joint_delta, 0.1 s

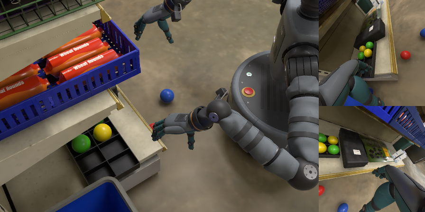R joints 95 17 -77 90 -121 92 -112, 518 -1 379, 0 0 -100, 100 0 0, 96, tips 15 -12 123, 21 106 124, 4 106 125, -13 107 122, -28 104 102. L joints -18 69 28 127 65 -72 9, 385 331 282, 6 13 -99, -96 26 -3, 91, tips 15 6 124, 21 -97 127, 4 -102 125, -13 -103 122, -27 -98 105. Torso joints 44. Camera 320 877 1160, 12 -60 -79, -98 -19 -1

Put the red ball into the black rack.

L533541384519453570530502t500502499i500495498m500501500r500501500l499497498
